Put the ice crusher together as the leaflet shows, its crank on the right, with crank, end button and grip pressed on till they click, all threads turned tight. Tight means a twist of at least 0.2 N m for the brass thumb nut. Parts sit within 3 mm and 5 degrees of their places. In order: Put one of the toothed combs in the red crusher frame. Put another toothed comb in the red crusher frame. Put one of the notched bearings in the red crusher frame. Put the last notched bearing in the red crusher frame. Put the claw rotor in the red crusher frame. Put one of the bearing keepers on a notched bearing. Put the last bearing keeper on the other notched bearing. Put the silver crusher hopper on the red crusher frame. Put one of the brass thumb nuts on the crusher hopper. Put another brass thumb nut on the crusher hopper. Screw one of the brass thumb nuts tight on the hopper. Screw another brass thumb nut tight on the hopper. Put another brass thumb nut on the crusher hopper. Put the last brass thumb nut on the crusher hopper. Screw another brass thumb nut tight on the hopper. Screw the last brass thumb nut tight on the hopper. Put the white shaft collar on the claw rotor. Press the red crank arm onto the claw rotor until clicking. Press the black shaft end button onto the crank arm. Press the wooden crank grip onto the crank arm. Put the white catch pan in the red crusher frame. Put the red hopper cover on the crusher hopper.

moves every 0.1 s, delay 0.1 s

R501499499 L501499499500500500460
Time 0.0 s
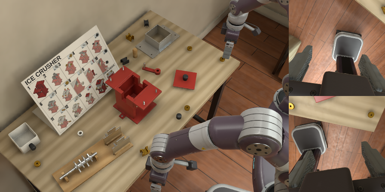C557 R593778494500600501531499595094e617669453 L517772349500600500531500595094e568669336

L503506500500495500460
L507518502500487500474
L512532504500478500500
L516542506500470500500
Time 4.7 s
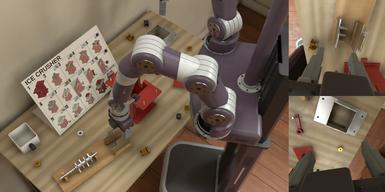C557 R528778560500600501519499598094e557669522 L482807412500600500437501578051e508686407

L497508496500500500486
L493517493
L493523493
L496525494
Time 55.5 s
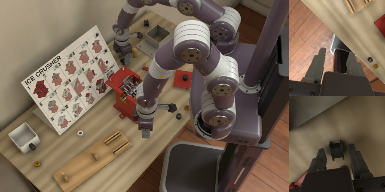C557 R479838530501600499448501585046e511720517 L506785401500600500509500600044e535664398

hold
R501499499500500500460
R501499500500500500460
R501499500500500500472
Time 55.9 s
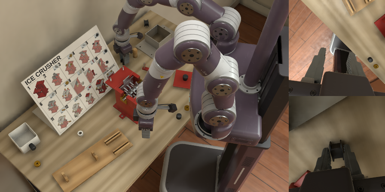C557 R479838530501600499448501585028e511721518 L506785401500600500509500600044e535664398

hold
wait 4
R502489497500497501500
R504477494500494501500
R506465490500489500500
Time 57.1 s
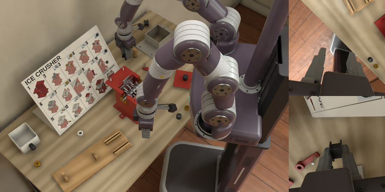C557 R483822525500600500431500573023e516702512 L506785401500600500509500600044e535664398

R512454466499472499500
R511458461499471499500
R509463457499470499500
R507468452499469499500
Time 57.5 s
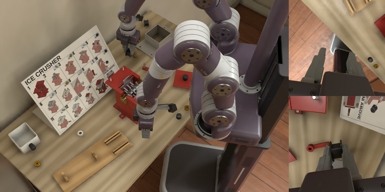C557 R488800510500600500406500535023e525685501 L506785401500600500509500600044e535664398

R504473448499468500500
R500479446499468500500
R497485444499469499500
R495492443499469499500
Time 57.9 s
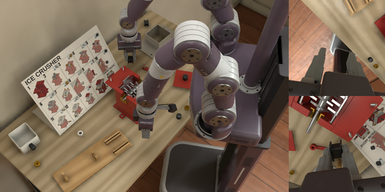C557 R489788488500600501401500489023e532676488 L506785401500600500509500600044e535664398

R493499444499469500500
R491508448498469501500
R491516454498470500500
R493522468499475500500
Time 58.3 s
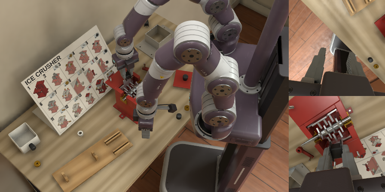C557 R486787467500600501413501451023e530679476 L506785401500600500509500600044e535664398

R496523482499481501500
R499514492499490501500
R500504498499497501500
R501500500
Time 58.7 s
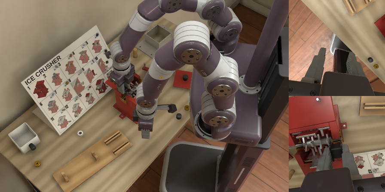C557 R484797455500600501435501424023e525686469 L506785400500600500509500600044e535664398

hold
hold
hold
hold
R501499501
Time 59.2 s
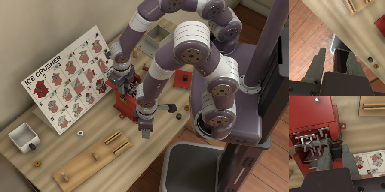C557 R483797455500600500435500424023e525686469 L506785400500600500509500600044e535664398

R501499502
hold
hold
hold
R502503500500499499500
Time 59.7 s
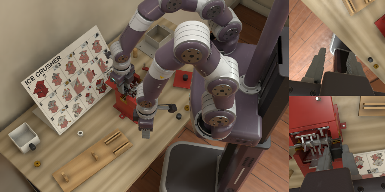C557 R483797455500600500435500424023e525686470 L506785401500600500509500600044e535664398

R503507500
R502508500
R501507500
R501507501
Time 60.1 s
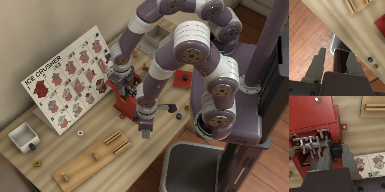C557 R484799455501600500436501424023e524688469 L506785401500600500509500600044e535664398

R502507501
R502504501
hold
hold
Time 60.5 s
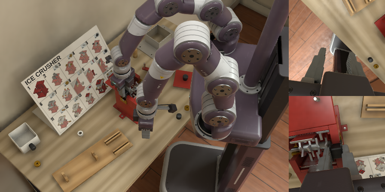C557 R484802455501600500436501424023e523689469 L506785400500600500509500600044e535664398

R501505500
R501510500
R501510500
R501508501
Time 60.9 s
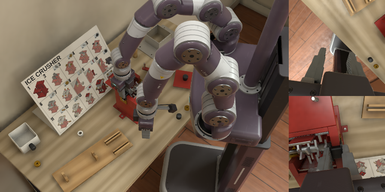C557 R484805455501600500436501424023e522691468 L506785401500600500509500600044e535664398

R501504501
hold
hold
hold
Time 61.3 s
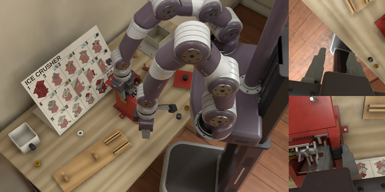C557 R484806455501600500436501424023e521692468 L506785400500600500509500600044e535664398

R501502501500500501510
R501502501500500501506
hold
hold
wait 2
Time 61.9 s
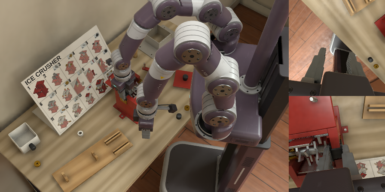C557 R484807455501600500435501424023e521692468 L506785400500600500509500600044e535664398

hold
hold
R501495502
R502484504
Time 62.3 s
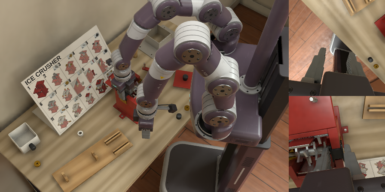C557 R484807455501600500435501424029e521693468 L506785400500600500509500600044e535664398

R504473510500502501533
R509466520501503501500
R513469533501505501500
R514477546501508502500
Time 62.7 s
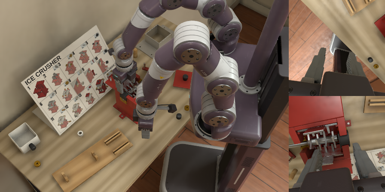C557 R486795461499600501433500426062e526684472 L506785400500600500509500600044e535664398

R512487554502510502500
R512496558503512501500
R511503558503513501500
R510507558503513502500
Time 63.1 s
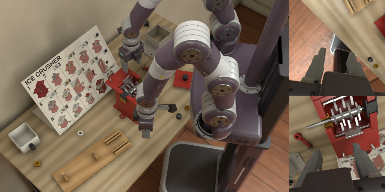C557 R491791481497600502424499435062e532677484 L506785401500600500509500600044e535664398

R511509558503512502500
R511510558504513502500
R510511558504513502500
R510512558504512501500
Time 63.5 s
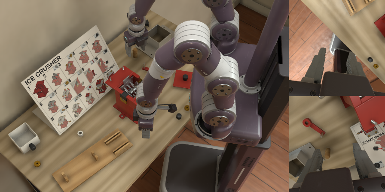C557 R495795506495600506413499451062e533678497 L506785401500600500509500600044e535664398

R510513558504512501500
R510513557505512501500
R510513557505511501500
R510513557505510501500
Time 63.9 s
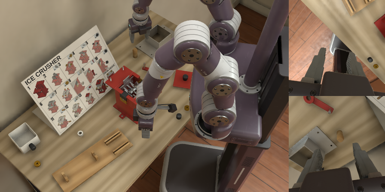C557 R499801533495599512405499469062e532683510 L506785401500600500509500600044e535664398

R510514557505510501500
R510514557505509501500
R510514558505508501500
R510514557505507500500
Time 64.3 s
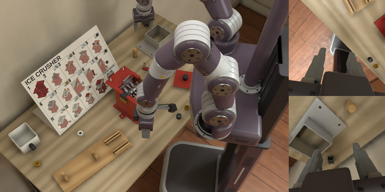C557 R502807555495598517402499481062e533690524 L506784401500600500509500600044e535664398

R509515556505506500500
R509517556505504500500
R509519554505503500500
R508521550506502500500
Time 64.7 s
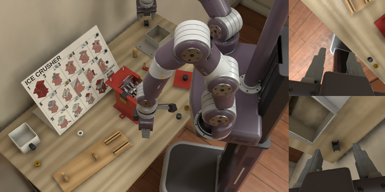C557 R506814579497597523401500489062e535701538 L506784401500600500509500600044e535664398

R506522541505501500500
R504522529504500500500
R503516518504499500500
R502507507
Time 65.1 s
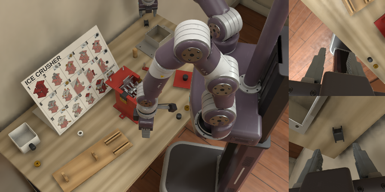C557 R508825598498596528400501491062e536714547 L506784401500600500509500600044e535664398

hold
hold
hold
hold
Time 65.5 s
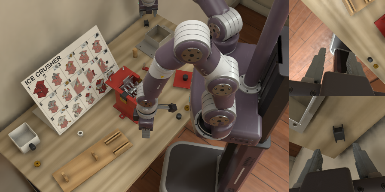C557 R509826599498595530401501490062e536717548 L506784401500600500509500600044e535664398

hold
hold
R500498498
hold
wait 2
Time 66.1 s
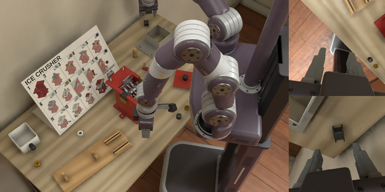C557 R508826599498595530401501490062e536717548 L506784401500600500509500600044e535664398

R499506499500500500484
R497514499
R496519500
R495519500
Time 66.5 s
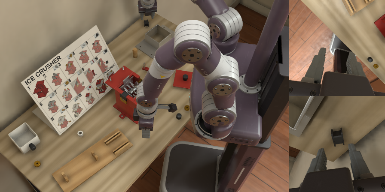C557 R507830599498595530401501490046e536720548 L506784401500600500509500600044e535664398

R497517499
R500512499
R501506499
hold
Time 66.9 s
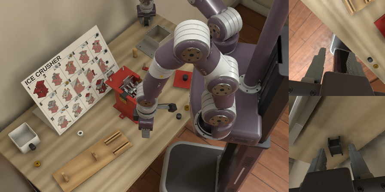C557 R506837599498596530401501490046e534727549 L506784401500600500509500600044e535664398

hold
R501498499500500501460
R501498499500500500460
R500498499500500500466
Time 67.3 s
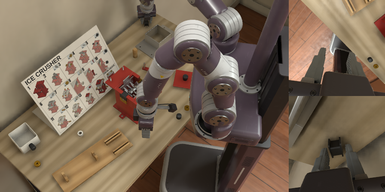C557 R506838599498596530401501490023e534728549 L506784401500600500509500600044e535664398

R500499499
hold
hold
R500489495
R499478489
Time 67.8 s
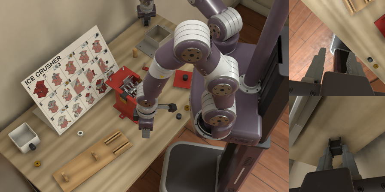C557 R506838599498596530401501490023e534728549 L506784401500600500509500600044e535664398

R498468479500498500500
R497463470500497500500
R496462461500497499500
R496464454499496499500
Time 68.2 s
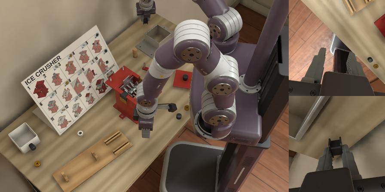C557 R505826591496595530401500487023e534714543 L506785401500600500509500600044e535664398

R496467450499495499500
R496471447499495500500
R496475445499494500500
R497479443499493499500
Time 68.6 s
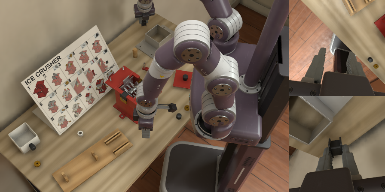C557 R502811571494595530402500481023e534698529 L506785401500600500509500600044e535664398

R497482442499492499500
R497484442499491499500
R498485442498490500500
R498486441498489500500
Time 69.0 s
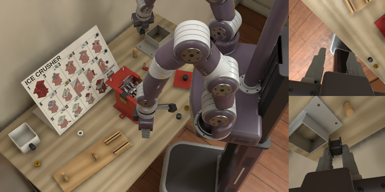C557 R500803546492595530405501469023e536688513 L506785401500600500509500600044e535664398

R498488441499488500500
R499489440499487500500
R500489440499486500500
R500489441499485499500
